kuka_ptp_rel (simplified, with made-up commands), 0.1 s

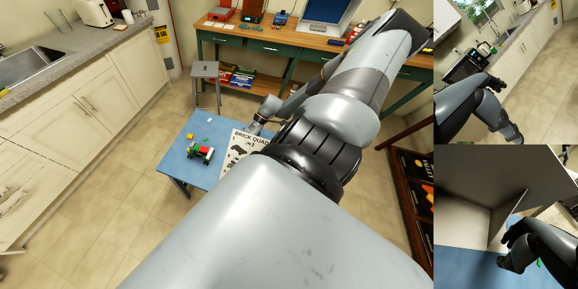R joints 1 107 -70 100 -13 47 30, 251 -447 96, 0 2 -100, 8 100 2, 27, tips 17 25 123, 25 69 125, 6 69 125, -13 40 67. L joints -6 54 39 128 65 -98 11, 433 471 413, 1 0 -100, -100 0 -1, 96, tips 17 13 122, 29 -106 123, 6 -107 125, -18 -107 121. Torso joints 739. Base. Head -46 58. Camera 97 -50 720, 37 -39 -85, -72 -69 0

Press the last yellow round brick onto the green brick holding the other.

R: PTP_REL {A1 -2.47, A2 0.63, A3 -2.08, A4 -0.70, A5 7.69, A6 0.39, A7 -5.28}
R: GRIP(27.2)
